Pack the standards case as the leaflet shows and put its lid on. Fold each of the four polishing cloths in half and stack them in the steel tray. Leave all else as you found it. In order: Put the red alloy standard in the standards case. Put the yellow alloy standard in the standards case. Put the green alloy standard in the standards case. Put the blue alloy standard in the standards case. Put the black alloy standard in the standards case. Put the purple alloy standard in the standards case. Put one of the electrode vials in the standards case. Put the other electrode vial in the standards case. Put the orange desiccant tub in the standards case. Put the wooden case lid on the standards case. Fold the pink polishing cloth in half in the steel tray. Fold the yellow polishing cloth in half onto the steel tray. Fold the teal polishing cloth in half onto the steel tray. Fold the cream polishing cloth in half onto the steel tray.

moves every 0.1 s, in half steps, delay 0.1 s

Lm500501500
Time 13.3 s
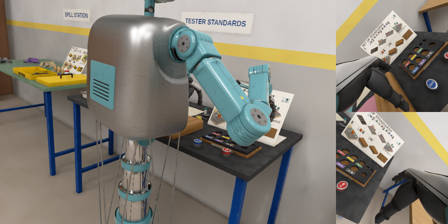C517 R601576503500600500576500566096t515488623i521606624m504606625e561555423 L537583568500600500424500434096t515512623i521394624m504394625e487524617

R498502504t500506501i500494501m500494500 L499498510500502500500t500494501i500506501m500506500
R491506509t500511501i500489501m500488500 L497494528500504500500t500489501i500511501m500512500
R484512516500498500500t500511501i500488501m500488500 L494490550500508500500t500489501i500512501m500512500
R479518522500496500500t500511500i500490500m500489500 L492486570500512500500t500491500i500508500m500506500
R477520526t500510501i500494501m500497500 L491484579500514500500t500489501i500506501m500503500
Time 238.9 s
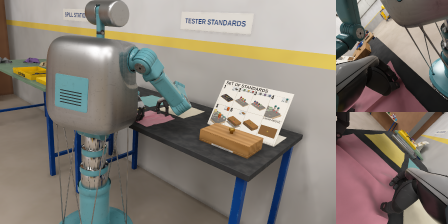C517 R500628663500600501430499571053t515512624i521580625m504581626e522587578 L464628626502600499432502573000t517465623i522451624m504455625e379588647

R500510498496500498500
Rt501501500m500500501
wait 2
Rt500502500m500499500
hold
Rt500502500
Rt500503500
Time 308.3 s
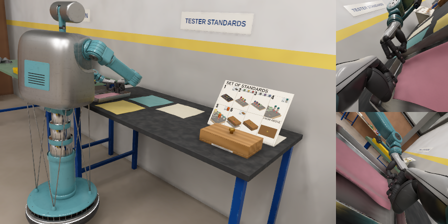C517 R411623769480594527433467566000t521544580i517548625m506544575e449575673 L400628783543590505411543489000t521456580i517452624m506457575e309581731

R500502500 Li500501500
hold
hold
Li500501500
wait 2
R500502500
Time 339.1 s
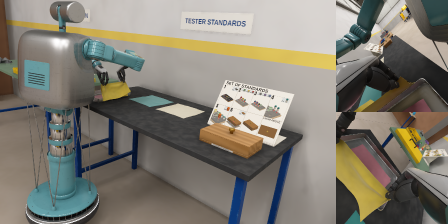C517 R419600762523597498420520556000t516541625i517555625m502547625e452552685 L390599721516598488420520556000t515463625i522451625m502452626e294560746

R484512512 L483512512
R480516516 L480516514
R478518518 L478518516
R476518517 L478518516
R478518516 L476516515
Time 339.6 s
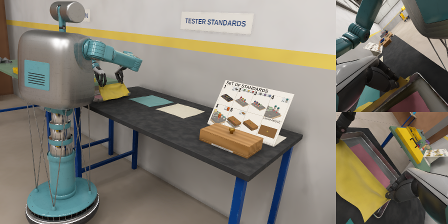C517 R414603766523597498420520556000t516541625i517555625m502547625e448553688 L385603725516598488420520556000t515463625i522451625m502452626e289562746

R480518516 L476516517
R478518518 L478518516
R478518518 L478520516
R478518516 L478520516
R480520516 L480520516
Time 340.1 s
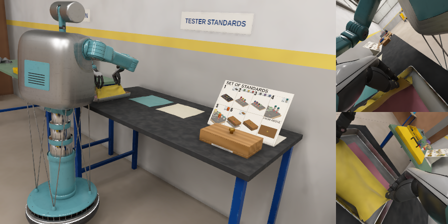C517 R408608770523597498420520556000t516541625i517555625m502547625e441555693 L379608729516598488420520556000t515463625i522451625m502452626e283564744

R480520516 L480520516
R480520516 L478520514
R480520516 L478520516
R480518516500500498500 L478518516
R478516518 L478518516
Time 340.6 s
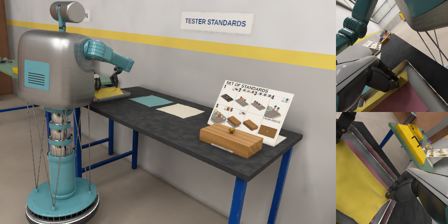C517 R402614774523597498420520556000t516541625i517555625m502547625e433557696 L374613734516598488420520556000t515463625i522451625m502452626e279566743

R478516518 L478518516
R478516518 L476516517
R478516516 L478516516e484498498
R478514516 L480514514e486498498
R482512514e466488514 L482512514e488500497
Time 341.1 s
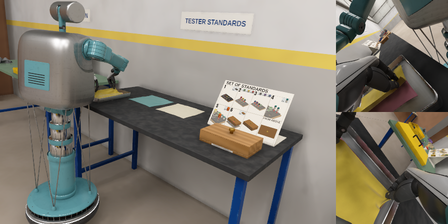C517 R396618779523597498420520556000t516541625i517555625m502547625e423557700 L368618738516598488420520556000t515463625i522451625m502452626e275567742

R487508511e473486511 L485508510e492500497
R491506507e481492508 L489506507
R496504504
hold
L500500500
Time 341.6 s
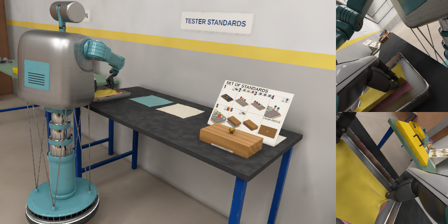C517 R393620781523597498420520556000t516541625i517555625m502547625e417555702 L365619740516598488420520556000t515463625i522451625m502452626e273567741

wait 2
R498502502t502524489i503484493m502495496 L498502502t502474489i497515493m503507495
R496502504t501509495i503494497m502503499 L496502504t501488495i499502498m502498498
R493502505t499492499i503507499m501514500 L494502503t500504499i500488501m501487500
R495502506t497486500i501511500m500519502 L494502503t499510499i500483500m501484500
Rt497484501i501512501m501517501 Lt500512500i499483500m501484500
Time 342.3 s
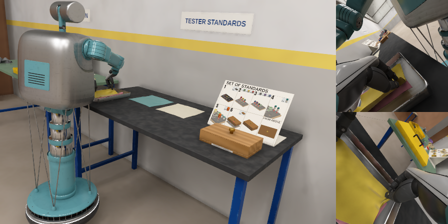C517 R393620782523597498420520556000t518541624i520556625m504551624e415554703 L364620741516598488420520556000t515462624i522448625m504448625e272567741

Rt499490501i501507501 Li499490500m501491500
Rm501503500 Lt500503500i499497500m500497500
Rt501500500
Rt500501500m500499500 Li500501500
R500498500
R500492500500500502500 L500492500
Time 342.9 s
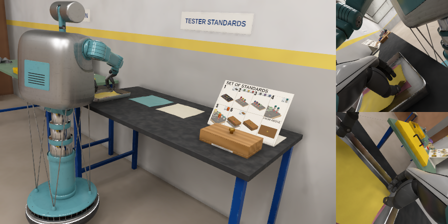C517 R392620782523597498420520556025t515527625i521567625m505567625e414554703 L364620741516598488420520556025t515473624i521433625m504433625e272567741

R500484500502500502500e522492499 L500484500502500502500
R500476498504500502500e534488500 L500476500
R500470498504500504500e535490496 L502470498504502504500
R502466498503500506500 L504466498504500504500
R506466497503500506500 L506466497503500506500
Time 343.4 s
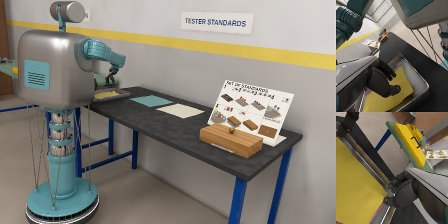C517 R392615782521598500419518557024t515528625i521567625m505566625e420552703 L364615741514598490419518557025t515473624i521433625m504433625e272565742

R511466493505500509500 L509468493505500509500
R513470489505500509500 L513470489507500509500
R513474489505500509500 L513472489505500507500
R511476491505500507500 L511476491505500507500
R509482493503500506500 L509484493
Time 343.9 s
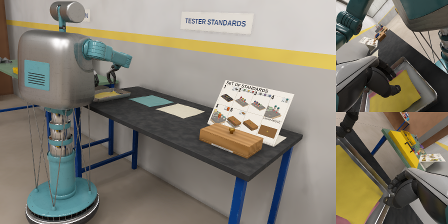C517 R395607780514599505418509557024t515528625i521567625m505566625e431551699 L366607739508600494418510557025t515473624i521433625m504433625e275559745

R509488495502500504500 L509488495502500504500
R504496496502500502500 L504494496502500502500
L500498500
hold
hold
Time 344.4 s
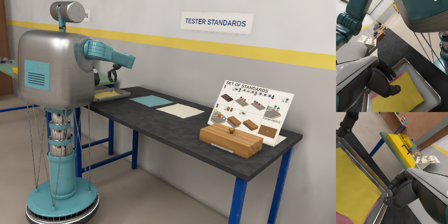C517 R396604779511599507418505557024t515528625i521567625m505566625e435551697 L368604738505600497418506557025t515473624i521433625m504433625e277557746

hold
hold
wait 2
R498500502
hold
hold
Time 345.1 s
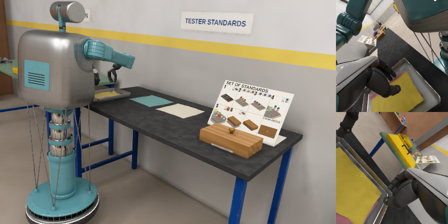C517 R396604779511599507418505557024t515528625i521567625m505566625e435551697 L367604738505600497418506557025t515473624i521433625m504433625e277557746

hold
R513500489500500502500t500494500i500505500m500505500
R529502479502502504500t500489500i500510500m500511500
R548504465501504506500t500489500i500511500m500511500
R559502456503504508500
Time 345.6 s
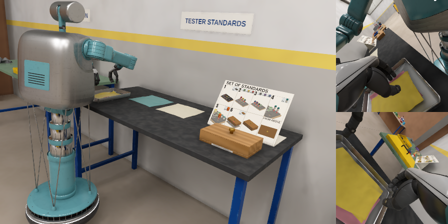C517 R400604776509599507419503558038t515521625i521573626m504573625e439552695 L367604738505600497418506557025t515473624i521433625m504433625e277557746

R564502453503504508500e569508443
R564504451503504508500t500498500
R564504453503504508500
R564504453503504510500
R564504453501504510500
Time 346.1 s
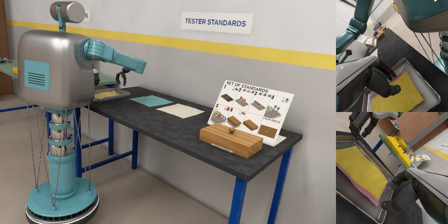C517 R417605764502599511421495561048t515515625i521579626m504578625e456555680 L367604738505600497418506557025t515473624i521433625m504433625e277558746

R564504453501504508500
R564504453503506508500
R564504451503506508500e533498437
R564508453501504508500e527496443
R561514457501502506500
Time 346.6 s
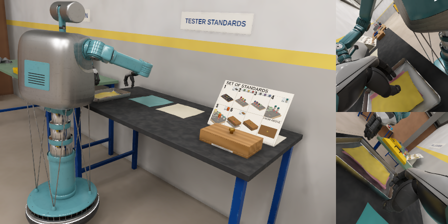C517 R434606751494599514425487565048t515515625i521579626m504578625e467557662 L367604738505600497418506557025t515473624i521433625m504433625e277557746

R557528460502502504500
R555538462
R552544466500500502500
R548548469
R535550476
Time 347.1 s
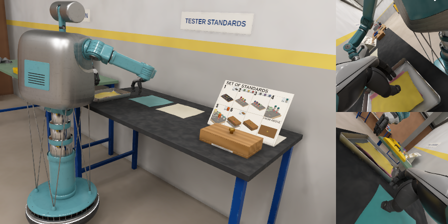C517 R449615741491599515426484565048t515515625i521579626m504578625e470559651 L367604738505600497418506557025t515473624i521433625m504433625e277557746

R524548485
R511540493
R502530498
R500516500
hold
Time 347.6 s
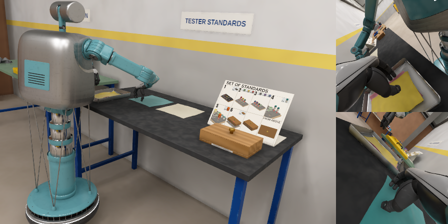C517 R453626738491599514426484565048t515515625i521579626m504578625e468564649 L367604738505600497418506557025t515473624i521433625m504433625e277557746

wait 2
R500502500
R500504498
R500506498
R502506498
hold
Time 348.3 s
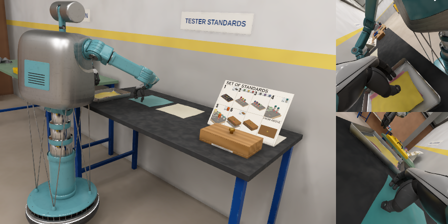C517 R454626737491599514426484566048t515515625i521579626m504578625e468565649 L367604738505600497418506557025t515473624i521433625m504433625e277557746

R500502498
hold
hold
R493502491
R486502482
R475502473e511490471
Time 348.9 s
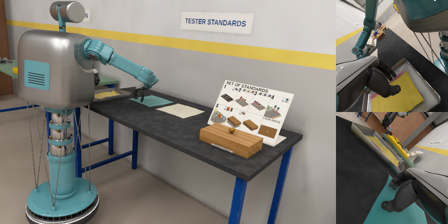C517 R453627736492599514426484566047t514516624i521579626m504578625e468565649 L367604738505600497418506557025t515473624i521433625m504433625e277557746

R468502466t502499500e514486465
R464502462t503499500
R464502462t504499500
R466502462
R466502462t504499500
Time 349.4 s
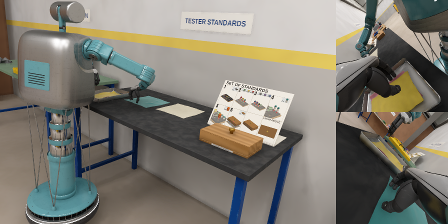C517 R445627727492599514426484565048t513515624i521579626m504578625e471562640 L367604738505600497418506557025t515473624i521433625m504433625e277558746

R464502462t504499500
R464502462
R464502462
R466502462t504500500
R466502462
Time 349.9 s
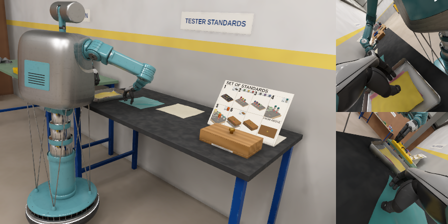C517 R435627717492599514426484565048t515515624i521579626m504578625e473559632 L367604738505600497418506557025t515473624i521433625m504433625e277558746

R464502462
R464502462
R464502462
R464502464
R466502464t502499501
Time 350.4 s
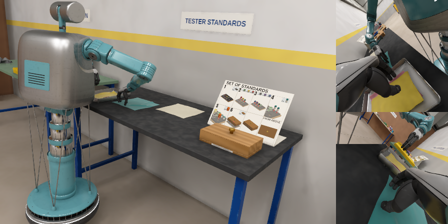C517 R426627706492599514426484565048t516515624i521579626m504578625e474556625 L367604738505600497418506557025t515473624i521433625m504433625e277558746

R466502462
R466502462
R464504462
R464504462
R468504464t504500500
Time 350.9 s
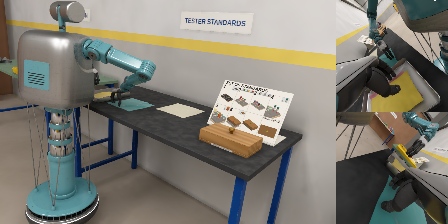C517 R417627697492599515426484565048t513515625i521579626m504578625e474553620 L367604738505600497418506557025t515473624i521433625m504433625e277558746

R473504471t505500500
R478504477
R484504484
R493504491t506499500
hold
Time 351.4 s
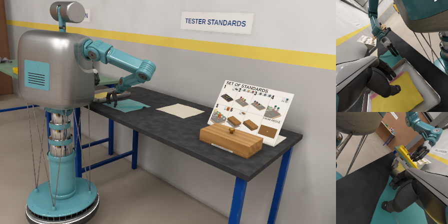C517 R412627690492599514426484565048t514516624i521579626m504578625e473553617 L367604738505600497418506557025t515473624i521433625m504433625e277558746

hold
hold
R500488500 Lt500503500i500497500m500497500
R504474502 Lt500509500i500491500m500491500
R515462514t499500500 Lt500511500i500489500m500489500
R526460523498500500500t496500500 L502500498
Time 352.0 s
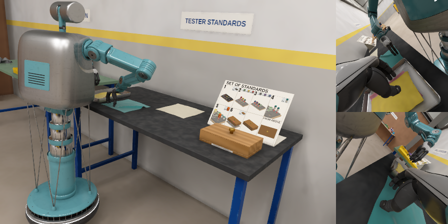C517 R412624690491599514426484565048t519515624i521579626m504578625e474551617 L367604738505600497418506557031t515476624i521430625m504430625e277558746

R538472535494500497500 L511502489500502500500
R548484542494500497500 L525502477
R553490546494500497500 L539504462500504502500e538498506
R555492547494500497500 L548504451502506502500
R555492547494500497500e503504530 L553506446502506502500
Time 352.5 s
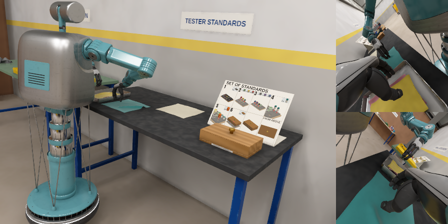C517 R422617699493599510426488566048t516515624i521579626m504578625e475549620 L372604733504600497419505559047t515484624i521422625m504422625e282558747

R555492547494500497500 L555506446502504502500
R553494546494500495500 L555506446502504500500
R553496546494500495500 L555504446502504500500
R555498545494500495500 L553504446500506502500
R555502545494500495500 L552504448500506500500
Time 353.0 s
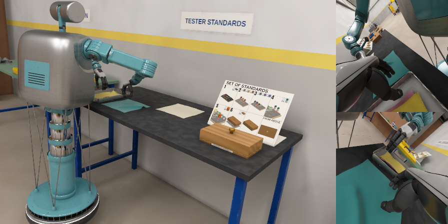C517 R437616712496600504425494566048t516515624i521579626m504578625e475552629 L387606719502600498422503562047t515484624i521422625m504422625e298559746

R553508544496500496500 L552506448502504500500
R550512542496500496500 L553508446502504500500
R540516535496502496500 L552510448502504500500
R530522524 L552514448e561502475
R517524512 L550520447500502500500e558504472
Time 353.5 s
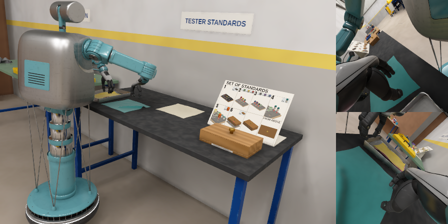C517 R450618723499600500425499566048t516515624i521579626m504578625e473556640 L401608704501600499425501566047t515484624i521422625m504422625e316561741

R506524505500500498500 L548524449
R500514500 L546530451
L544532453
L537536462
R500502500 L527538473
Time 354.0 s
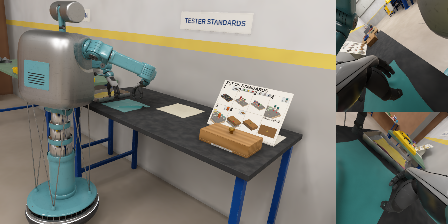C517 R453622724500600500425500567048t516515624i521579626m504578625e472559642 L414615691500600499425501567047t515484624i521422625m504422625e331564732

L518532482
L511524489
L504514496
hold
hold
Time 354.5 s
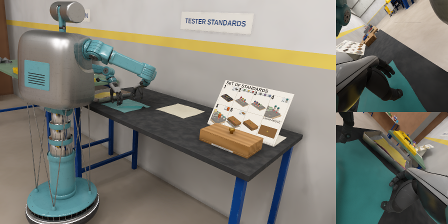C517 R453623724500600500426500567048t516515624i521579626m504578625e472559642 L419623686500600499425501567047t515484624i521422625m504422625e335567726

hold
R500504500 L500504500
R500508498 L500508502500502500500
R500512498500502500500 L500512502
R500516498500504500500 L498516502500502500500
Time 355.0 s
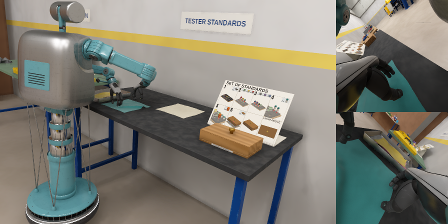C517 R453624724500600500426500567048t516515624i521579626m504578625e472559642 L419624687500600499426501567047t515484624i521422625m504422625e335568726

R500518498 L498518504500504500500
R500516498500502500500 L498518504
R500512500 L500514502
R500508500 L500508500
R500504500 L500504500
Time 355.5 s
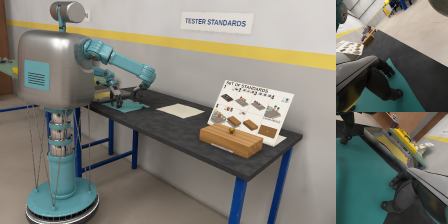C517 R453628724500600500427500568048t516515624i521579626m504578625e471561642 L419628687500600499427501569047t515484624i521422625m504422625e335570725

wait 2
Rt500503500i500497500m500497500 Lt500497500i500503500m500503500
Rt500508500i500491500m500492500 Lt500492500i500508500m500508500
Rt500512500i500488500m500488500 Lt500488500i500512500m500512500
Rt500508500i500492500m500493500 Lt500496500i500503500m500501500
Rt500509498i499494498m500497499 Lt501486498i500509498m500504499
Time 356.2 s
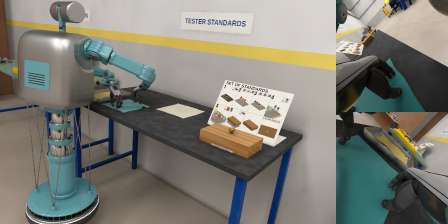C517 R453628724500600500427500568035t516521624i521571626m504572625e471561642 L419628687501600499427501569035t515478624i521428626m504428626e335570724

Rt501518495i499488496m500494498 Lt502477493i499516495m500507497
Rt502525492i499484495m500491497 Lt502475492i499518495m500510497
Rt502519494 Lm500508498
Rt501512496i500492498m500494499 Lt501491497i500507498m500506499
Rt500502500i500497500 Lt501494499i500506499m500503500
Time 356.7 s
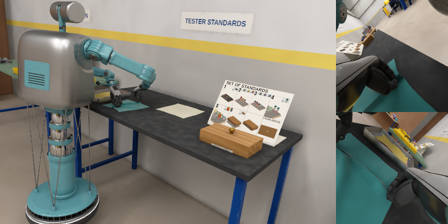C517 R453628724500600500427500568000t517545618i520555621m505561623e471561642 L418628687500600499427501569002t516457619i520442622m504438623e334570725

Rt500498502i500498501m500499501 Lt500497500i500504500
Rt500495503i500499501 Lt500500501i500503500m500501501
Rt500495503i500500501m500500502 Lt499502501i500501500
Rt499495502 Lt499504502i500500501
Rt499496502i500501501 Lt499504502m500500501
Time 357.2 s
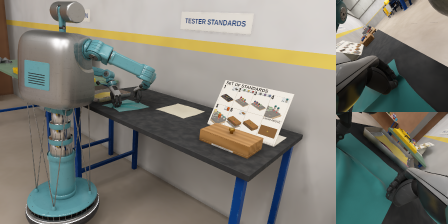C517 R453628724500600500427500568001t516540622i521555624m505559624e471561642 L418628687500600499427501569003t516459621i520443623m504440624e335570725

Rt499497501 Lt499505502i500499501
Rt500497501i500501501
hold
Lt500506501i501494501m500496500
Lt500508501i501491501m500495500
Rt500499500i500501500 Li501490501
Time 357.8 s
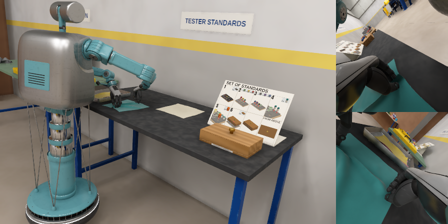C517 R453628724500600500427500568006t516536624i521557625m505559625e471561642 L418628687500600499427501569012t515467624i521440625m504438625e335570724

Li501492501
Li500494501
hold
hold
R498494500 Lt500495500i500503500m500503500
R498490498 Li500505500m500504500
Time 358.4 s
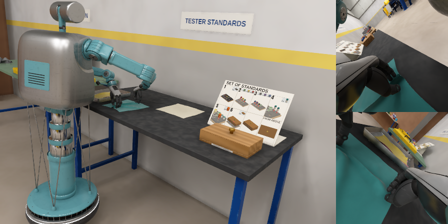C517 R453628724500600500427500568008t515535624i521558625m505559625e471561642 L418628687500600499427501569023t515472624i521433625m504435625e334570725

Lt500495500i500505500
R500498500t500493501i500508501m500507501 L500500500t500496500i500506500m500504501
Lt500496500i500507499m500504500
Ri500506500 Lt500496500i500507499m500505500
Lt500496500i500506500m500505500
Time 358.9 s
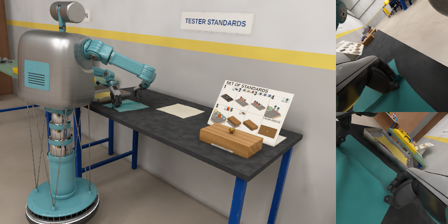C517 R453627724500600500427500568019t515530624i521564626m504564626e472560641 L419628687500600499427501569009t515464624i521440625m504441625e335570724

Lt500496500i500505500m500505500
Lt500495500i500505500m500505500
Lt500495500i500507500m500506500
Lt500493499i500507499m500506499
Rt500498500i500502500m500501499 Lt500497499i500508498m500507499
